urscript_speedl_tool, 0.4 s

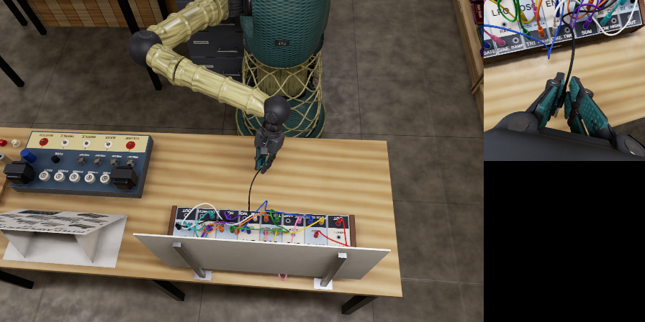R -10 1158 591, -19 94 -29, -82 1 57, 12. Base. Camera 2160, -6 88 46, 100 7 0

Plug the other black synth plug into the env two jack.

speedl(in_tool([0.114, 0.014, 0.041, 0.29, 1.02, -0.44]), a=5)
rq_move(255)
set_base([0.000, 0.000, 0.000])
